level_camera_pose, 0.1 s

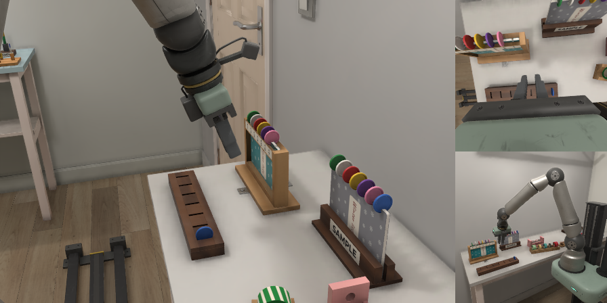R -7 322 731, 31 95 8, 25 0 -97, 16. Base. Camera 473, -2 41 91, 100 4 0
R498581433531595508525500403016 B500500500

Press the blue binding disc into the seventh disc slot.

R493587422531595508525500403016
